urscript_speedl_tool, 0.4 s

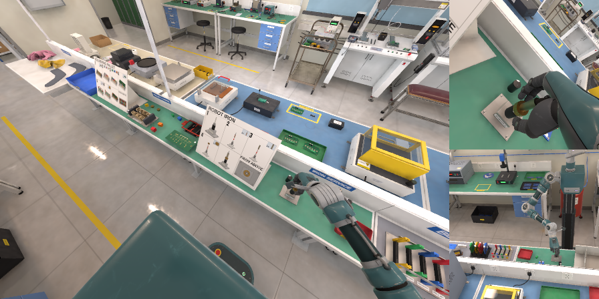R 330 662 271, -1 100 0, 28 0 96, 33, tips 15 23 124, 24 70 125, 7 71 126, -10 40 66, -21 39 59. Base. Camera 756, 0 80 60, 100 0 0

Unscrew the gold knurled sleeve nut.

speedl(in_tool([-0.002, 0.003, -0.002, 0.00, 0.01, 2.08]), a=5)
rq_move(168)
set_thumb([0.000, 0.000, 0.000])
set_index([0.000, 0.000, 0.000])
set_middle([0.000, 0.000, 0.000])
set_ring([0.000, 0.000, 0.000])
set_little([0.000, 0.000, 0.000])
set_base([0.000, 0.000, 0.000])
